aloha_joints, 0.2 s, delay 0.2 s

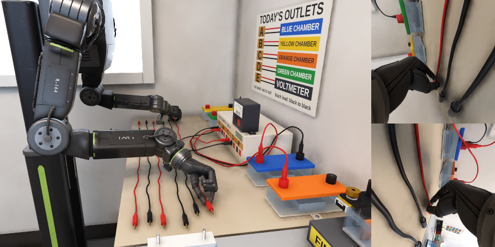R joints -20 12 -5 107 -48 -55 13, 382 -357 14, 3 -76 -65, 100 0 4, 0, tips 12 31 104, 14 46 105, 6 37 59, -9 34 53, -18 33 48. L joints -20 14 0 105 -43 -52 11, 382 399 13, 2 77 -64, -100 0 -3, 0, tips 12 -32 104, 13 -49 105, 5 -37 60, -9 -34 53, -18 -33 48. Torso joints 820. Base. Camera 234 -935 410, 15 94 -30, 99 -15 0
[-0.356, 0.251, -0.008, 1.836, -0.755, -0.902, 0.187, 0.00, 0.012, -0.032, 0.104, 0.013, -0.049, 0.105, 0.005, -0.037, 0.060, -0.009, -0.034, 0.053, -0.018, -0.033, 0.048, -0.353, 0.206, -0.096, 1.863, -0.836, -0.968, 0.229, 0.00, 0.012, 0.031, 0.104, 0.014, 0.046, 0.105, 0.006, 0.037, 0.059, -0.009, 0.034, 0.053, -0.018, 0.033, 0.048, 0.820, 0.000, 0.000, 0.000]

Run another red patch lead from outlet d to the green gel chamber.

[-0.355, 0.252, -0.007, 1.842, -0.749, -0.907, 0.181, 0.01, 0.013, -0.036, 0.103, 0.014, -0.045, 0.104, 0.005, -0.037, 0.057, -0.009, -0.034, 0.051, -0.017, -0.034, 0.046, -0.354, 0.207, -0.096, 1.869, -0.834, -0.972, 0.224, 0.00, 0.014, 0.042, 0.100, 0.015, 0.036, 0.101, 0.006, 0.037, 0.056, -0.009, 0.034, 0.050, -0.017, 0.033, 0.045, 0.820, 0.000, 0.000, 0.000]
